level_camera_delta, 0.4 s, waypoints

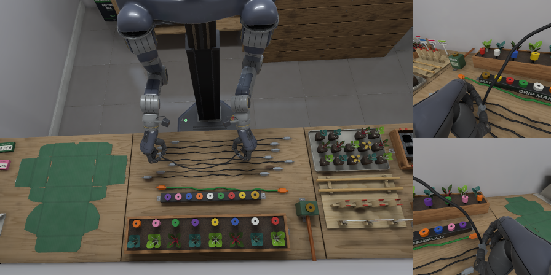R -244 1007 313, 36 88 -30, -60 -2 -80, 3, tips 18 34 106, 19 59 108, 6 45 63, -10 43 56, -22 42 51. L 82 1057 329, -35 86 -36, -68 3 73, 3, tips 18 -34 106, 18 -59 108, 6 -45 62, -10 -43 56, -22 -42 51. Base. Camera 1143, -5 93 37, 100 5 0

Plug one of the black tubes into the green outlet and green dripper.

R525475413486518481497t501505497i501495497m500500501r499500500l500500500 L468487433484480516497t500495497i500504498m500501500r500500500l500500500 B500500500
